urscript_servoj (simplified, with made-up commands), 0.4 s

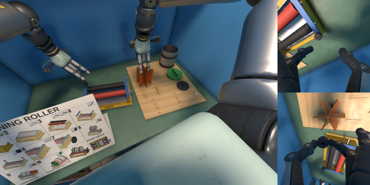R joints 133 44 -120 112 -75 11 -21, 560 -260 1062, 30 -5 -95, -95 9 -30, 22, tips 0 -23 144, 23 78 145, 0 17 146, -23 87 142. L joints 110 10 -118 54 -72 35 -5, 688 102 997, 3 -17 -98, 78 62 -8, 60, tips 0 46 145, 23 -103 129, 0 -32 147, -23 -103 129. Torso joints 696. Base. Head -27 54. Camera 120 -35 1414, 53 -27 -81, -45 -89 0
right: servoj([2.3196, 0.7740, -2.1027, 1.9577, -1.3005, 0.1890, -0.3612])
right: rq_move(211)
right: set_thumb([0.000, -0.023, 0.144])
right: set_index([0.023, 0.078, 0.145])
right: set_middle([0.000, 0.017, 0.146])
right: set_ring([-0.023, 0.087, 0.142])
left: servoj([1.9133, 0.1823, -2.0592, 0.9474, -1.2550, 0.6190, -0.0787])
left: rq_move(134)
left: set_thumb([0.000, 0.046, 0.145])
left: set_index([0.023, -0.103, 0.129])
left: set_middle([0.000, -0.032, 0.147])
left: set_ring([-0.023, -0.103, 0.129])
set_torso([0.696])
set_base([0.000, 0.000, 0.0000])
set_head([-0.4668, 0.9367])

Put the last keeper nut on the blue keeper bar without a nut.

right: servoj([2.1167, 0.3811, -2.1602, 1.5052, -1.2582, 0.4917, -0.8632])
right: rq_move(242)
right: set_thumb([0.000, -0.011, 0.141])
right: set_middle([0.000, 0.000, 0.139])
right: set_ring([-0.023, 0.088, 0.140])
left: servoj([1.9015, 0.0597, -2.1356, 0.9217, -1.2832, 0.6337, 0.5556])
left: rq_move(169)
left: set_thumb([0.000, 0.031, 0.145])
left: set_middle([0.000, -0.028, 0.147])
set_base([0.000, 0.000, 0.0003])
